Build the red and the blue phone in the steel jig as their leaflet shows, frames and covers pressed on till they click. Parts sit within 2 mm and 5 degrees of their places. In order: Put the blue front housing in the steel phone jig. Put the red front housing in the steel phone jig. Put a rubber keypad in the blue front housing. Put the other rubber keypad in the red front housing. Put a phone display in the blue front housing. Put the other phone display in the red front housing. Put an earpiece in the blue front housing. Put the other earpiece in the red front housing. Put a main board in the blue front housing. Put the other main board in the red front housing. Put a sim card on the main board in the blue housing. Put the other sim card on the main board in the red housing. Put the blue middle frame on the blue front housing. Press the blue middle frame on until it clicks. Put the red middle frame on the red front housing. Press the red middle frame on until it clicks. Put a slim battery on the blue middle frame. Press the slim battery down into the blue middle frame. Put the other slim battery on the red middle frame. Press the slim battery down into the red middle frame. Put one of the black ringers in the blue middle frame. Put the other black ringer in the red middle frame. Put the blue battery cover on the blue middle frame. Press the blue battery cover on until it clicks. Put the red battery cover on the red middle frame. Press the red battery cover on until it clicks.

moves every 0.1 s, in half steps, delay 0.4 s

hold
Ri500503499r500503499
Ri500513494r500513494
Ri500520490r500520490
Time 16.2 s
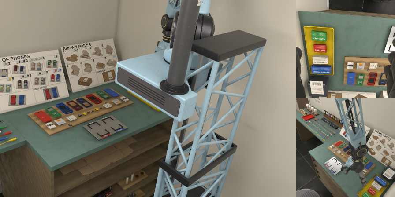C528 R544673659500600501429500429152t500408676i530590678m500590678r470590678e555496618

Ri500528482r500528482
Ri500522485r500522485
Ri500515489r500515489
Ri500507494r500507494
hold
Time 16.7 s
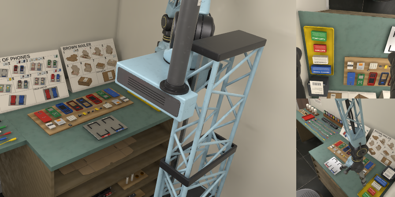C528 R544673659500600501429500429152t500408676i530609669m500590678r470609669e555496618

hold
R485504499500510500500t500504500m500497500
R462508496500524500500t500507500m500493500
R434516493500538500500t500510500m500490500
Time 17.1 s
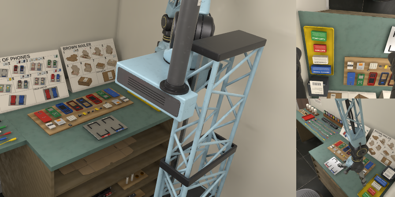C528 R543673659500600501429500429152t500407676i530622659m500590678r470622659e555496618

R412520491500552500500t500511500m500490500
R402522491500560500500t500510499m500490499
R399524491500560500500t500508499m500490499
R399524491500560500500t500506499m500489499
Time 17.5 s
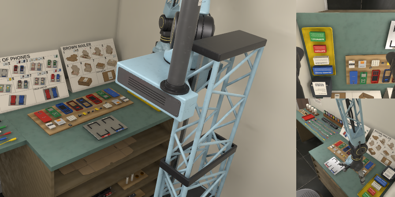C528 R536675659500600501419500441145t500414676i530621661m500583679r470621661e548497619

R401524492501560498500t500506500m500489500
R402524491500560500500t500507500m500489500
R400526490500560500500t500508500m500489500
R403524491500560500500t500508500m500489500
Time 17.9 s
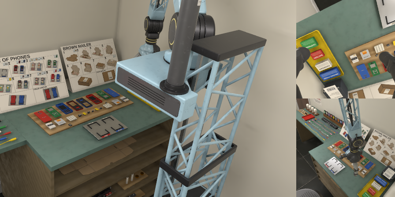C528 R516680657500600501402500481122t500425676i530621661m500570678r470621661e527501620

R402526490500560500500t500509500m500489500
R400526490500560500500t500509500m500488498
R402528491500560500500t500509500m500488493
R402530491502560501500t500509500m500488488e400538463
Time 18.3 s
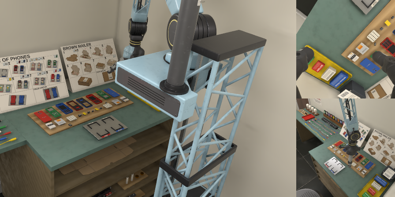C528 R495685655500600500403500525101t500432676i530621661m500557678r470621661e505507618

R403532491502560501500t500509500m500493491
R403532493502558501500t500509500m500496493
R403532491500558500500t500509496m500497493
R405534492502560501500t500511491
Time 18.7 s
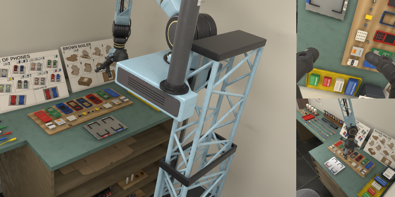C528 R475691653500600500423500564076t500442676i530621661m500541671r470621661e485514611

R403536491503560499500t500511487m500499497
R406540491502560501500t500510488m500499499
R406544491502560501500t500513497i500502498m500487496r500502498
R411546493502560501500t500497502i500504496m500501500r500504496
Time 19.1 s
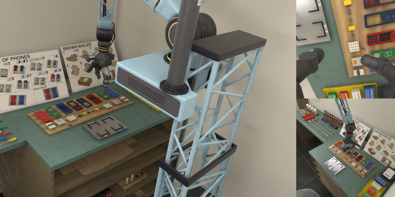C528 R454698651500600500458500591059t500453673i530621661m500535661r470621661e466524602

R411548493502560501500t500498498m500503501
R413554494502560501500t500498495
R416560493502560501500
R425568493502562501500
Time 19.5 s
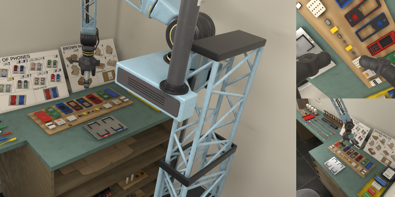C528 R435706649500600500501500600040t500465664i530620661m500528659r470620661e449539590

R431574494502562501500e462606456
R446570495502552501500e474594467
R463558497502540501500
R482536500502526501500
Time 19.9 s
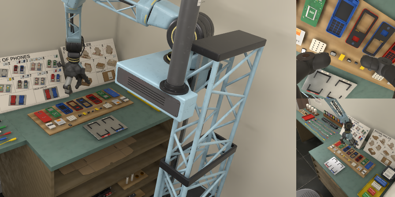C528 R417719648501600500543499590049t500463659i530620661m500535661r470620661e438558580

hold
hold
R500498500
hold
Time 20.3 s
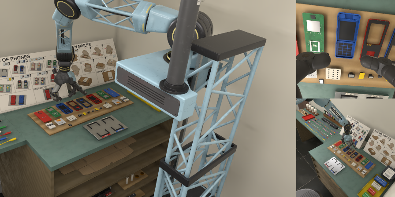C528 R409731647502600500569499573049t500463659i530620661m500535661r470620661e434575575

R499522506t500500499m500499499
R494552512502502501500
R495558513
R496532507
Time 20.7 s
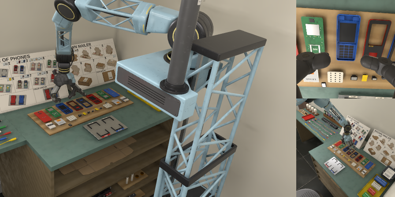C528 R409731647501600501569499572049t500463659i530620661m500535661r470620661e434575575

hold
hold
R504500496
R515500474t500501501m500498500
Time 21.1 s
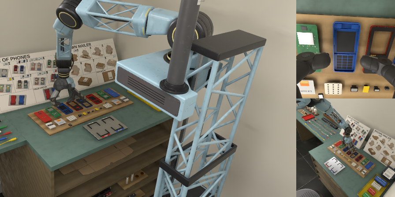C528 R408740649501600501570498572048t500463658i530620661m500534660r470620661e436584578

R525498455500502500500t500504500i500502498m500493498r500502498
R519496463t500501500i500505496m500498499r500505496
R509500482i500503497m500501500r500503497
Ri500505496r500505496
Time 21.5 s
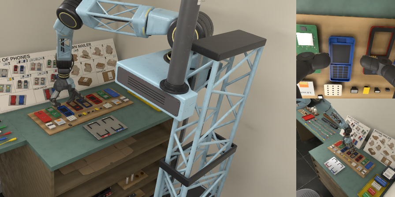C528 R409740647501600501570499572047t500463658i530620661m500534660r470620661e435582577

Ri500505496r500505496
R498502504
R487516513i500503497r500503497
R477530524
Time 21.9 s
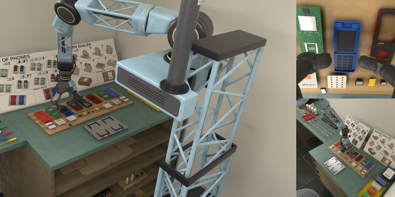C528 R412740642501600502570498571044t500465658i530620661m500532659r470620661e434578575

R482530518
R492522507
R500512500499500502500e503514504
R502506501e500510500
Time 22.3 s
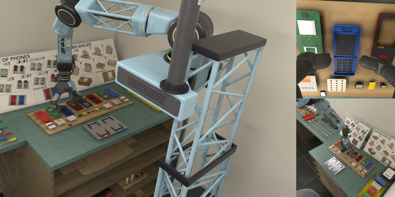C528 R409743645501600501570498571045t500465658i530624657m500533660r470624657e435584576

Re498504495
R500500500
hold
hold
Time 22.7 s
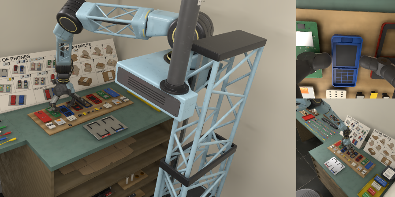C528 R408746645501600501570499571045t500465658i530624657m500533660r470624657e436588577

hold
hold
hold
hold
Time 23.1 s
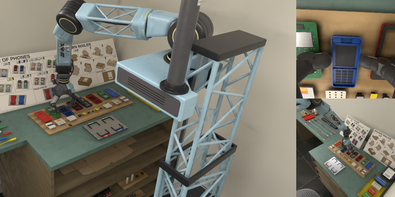C528 R408746646500600501570499571045t500465658i530624657m500533660r470624657e435589576

Rt500501500m500497501
Rt500503500m500496501
Rm500495500
Rt500504500m500496500
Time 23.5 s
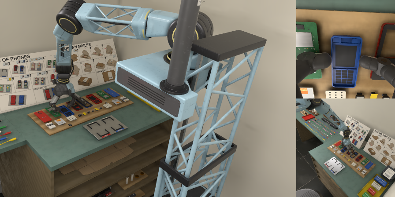C528 R408746646500600501570499571045t500465658i530624657m500533660r470624657e435589576

Rt500502499i500499501m500498499r500499501
Ri500497503r500497503
Ri500496504r500496504
Ri500496504r500496504
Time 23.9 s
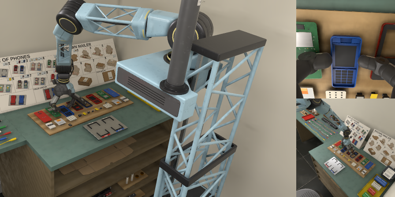C528 R408746646500600501570499571041t500466658i530624657m500530661r470624657e435589576

Ri500498501r500498501
hold
Ri500499500r500499500
Ri500498502r500498502
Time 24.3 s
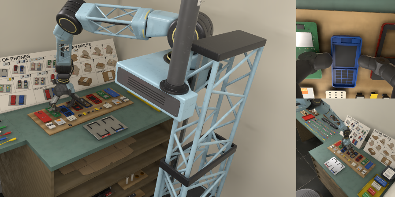C528 R408746646500600501570499571041t500466658i530621660m500531661r470621660e435589576

hold
R500498500
R500486500
R503474499
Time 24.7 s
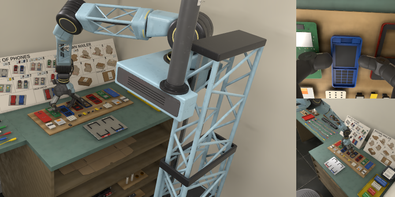C528 R408746646500600501570499571041t500466658i530620661m500531661r470620661e435589576

R521466495
R541466490500502500500
R567470482
R584476475
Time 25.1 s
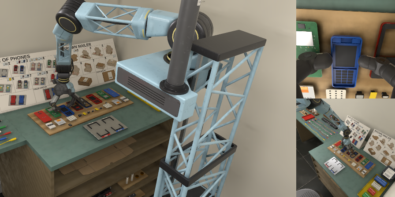C528 R408744645500600501570499571041t500466658i530618662m500531661r470618663e435586576

R597482473
R598486471
R598492471
R598496471
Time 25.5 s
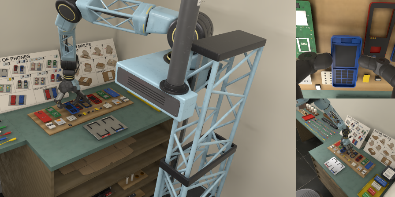C528 R421738642500600501571499570041t500466658i530618663m500531661r470618663e436573579

R599498474498502499500
R597500473e560466573
R584504475e552478560
R572506478e546486550
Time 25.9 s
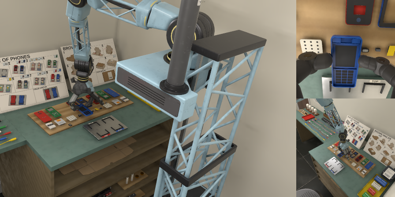C528 R441736636500600501571499570041t500466658i530618663m500531661r470618663e443560590

R565508482e545494548
R563510482e538500540
R558512482498502499500e504510506
R554512482e469520473
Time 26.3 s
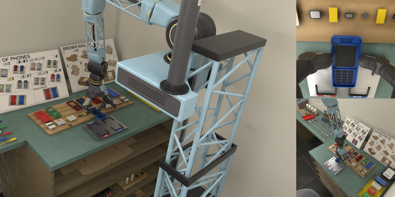C528 R459736631500600501572499570041t500466658i530618663m500531661r470618663e455555604

R549516482501500498500e463530468
R545520487e469534473
R535518493e481528484
R517510497e489516490
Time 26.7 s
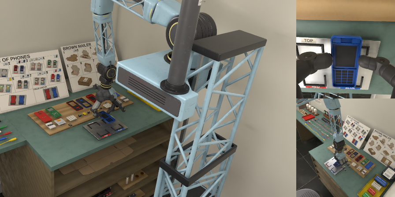C528 R471739628501600500572499569041t500466658i530618663m500531661r470618663e457557607

Re496504496
Re500498500
Re500500500
Re500500500
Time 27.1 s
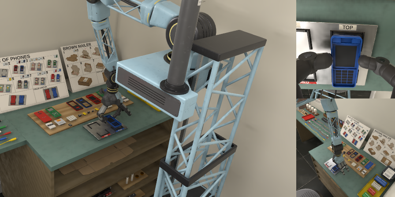C528 R478742626501600501572499569041t500466658i530618663m500531661r470618663e453562603

Re500500500
R500506500
R502516501
R502518501
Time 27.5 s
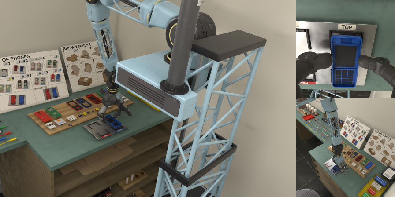C528 R478742626501600501572498569041t500466658i530618663m500531661r470618663e453562603

R503514499
R500506500
R500504500
hold
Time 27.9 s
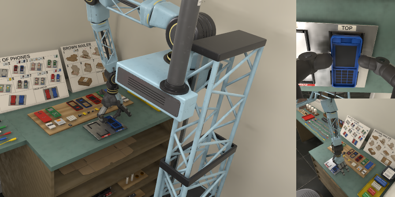C528 R478744626502600501572498569041t500466658i530618663m500531661r470618663e453565603

hold
hold
hold
R498498499
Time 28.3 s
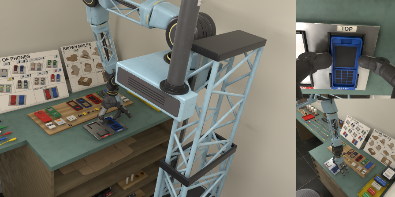C528 R478746626502600501572498569041t500466658i530618663m500531661r470618663e453566603

R498500499
hold
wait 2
Rt500501500m500499499
Rt500500499m500499500
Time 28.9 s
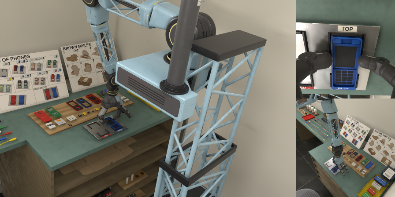C528 R478745626502600501572498569041t500466658i530618663m500531661r470618663e453566603

Rt500499500m500501500
hold
Rt500498500m500502500
Rt500498500i500503498m500503500r500503498
Ri500504496m500502500r500505496
Ri500505496r500505496
Ri500505496r500503497
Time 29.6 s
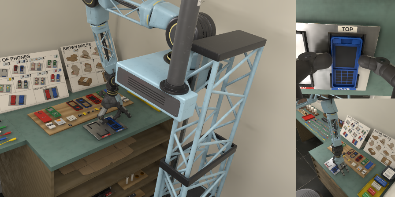C528 R478746626502600501572498569044t500465658i530619662m500533661r470619662e453566603

Ri500503497r500503497
Ri500503497r500503497
Ri500502498r500505496
hold
Rr500503497
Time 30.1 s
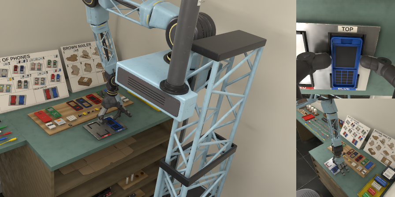C528 R478746626502600501572498569046t500464658i530623659m500534661r470621660e453566603

hold
R500494500t500499500
R500482500
R496472507500486500500
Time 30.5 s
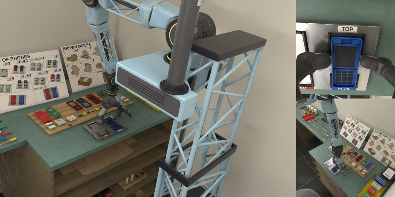C528 R478746626502600501572498569046t500464658i530624657m500534661r470625657e453566603

R490468520500462500500
R481468537500434500500
R472470555500410500500
R464474567500396500500
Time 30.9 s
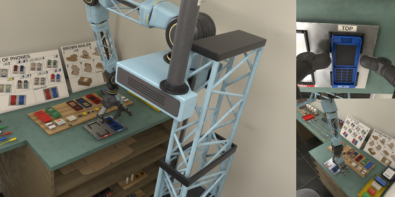C528 R478742627501600501570498572047t500464658i530624657m500534661r470625657e452563602

R463480573500392500500
R463486573500392500500e494514495
R463492573502392501500e499516502
R460494574502394501500e506516510
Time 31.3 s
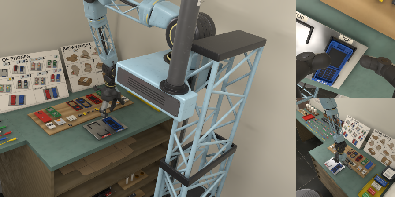C528 R472736637501600502517498598047t500464658i530624657m500534661r470625656e450560598

R462496575501394503500e514520521
R462500575499394502500
R461502577501392503500
R462506575501392503500e528530534
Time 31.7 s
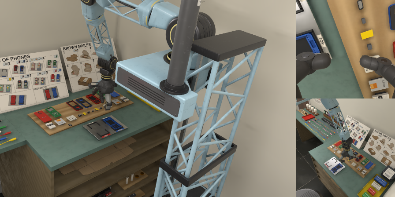C528 R464734652499600502442498582047t500464658i530624657m500534661r470625656e449563599

R462508575501394503500
R462512575502394501500
R461518572502392501500
R468520562501404503500e531554531
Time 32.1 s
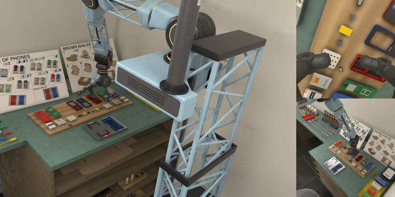C528 R456734668498600500401498517047t500464658i530624657m500534661r470625656e454569604

R476522546501426503500
R484518528501454503500
R492508512502480501500
hold
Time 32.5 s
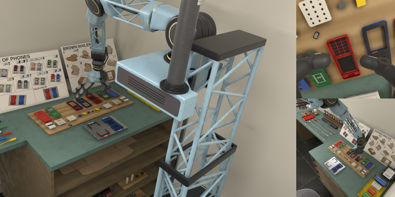C528 R448738682499600498417498445047t500464658i530624657m500534661r470625656e460579611

R500500500
hold
R500508500
R502524501502502501500
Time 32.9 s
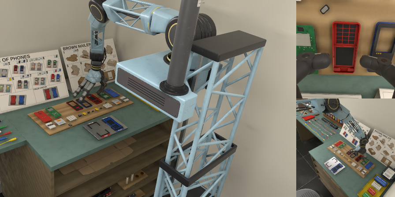C528 R446740686499600498431498428047t500464658i530624657m500534661r470625656e462584613

R500532500
R500526500502500501500
R501516498
R500508500
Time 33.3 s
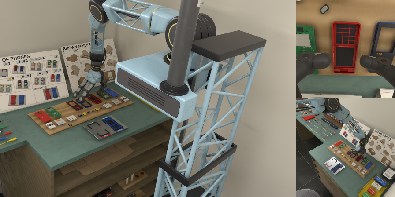C528 R446742686498600499430498429047t500464658i530624657m500534661r470625656e463585613

R500504500
hold
hold
hold
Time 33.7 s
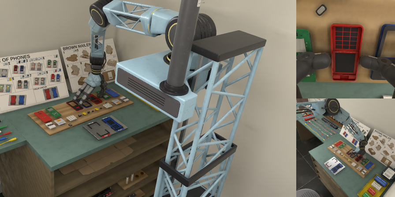C528 R446746686498600499430498429047t500464658i530624657m500534661r470625656e464589613

Rt500503500m500498499
Rt500504500m500496499
Rm500495499
Rt500504500m500495500
Rt500501500m500499500r500499501
Rt500502500i500497502r500497503
